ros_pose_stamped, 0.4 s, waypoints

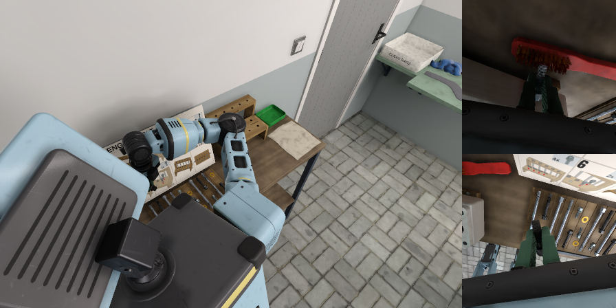R 400 -199 195, 0 0 -100, 31 -95 0, 10. L 456 33 53, -32 -5 -95, 12 -99 1, 10. Base. Camera -121 34 1002, 39 -52 -76, -75 -66 7
right_pose: {position: {x: 0.4003, y: -0.1989, z: 0.1951}, orientation: {x: -0.988, y: -0.156, z: 0.001, w: 0.002}}
right_gripper: {position: 0.0105}
left_pose: {position: {x: 0.4561, y: 0.0329, z: 0.0529}, orientation: {x: 0.985, y: 0.056, z: -0.163, w: 0.016}}
left_gripper: {position: 0.0105}
base: {forward: 0.0000, left: 0.0000, turn_left: 0.000}

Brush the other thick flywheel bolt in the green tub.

right_pose: {position: {x: 0.4289, y: -0.1369, z: 0.1646}, orientation: {x: -0.991, y: -0.129, z: 0.044, w: -0.002}}
right_gripper: {position: 0.0000}
left_pose: {position: {x: 0.4520, y: 0.0587, z: 0.1164}, orientation: {x: 0.985, y: 0.056, z: -0.163, w: 0.017}}
left_gripper: {position: 0.0000}
base: {forward: 0.0000, left: -0.0001, turn_left: 0.000}
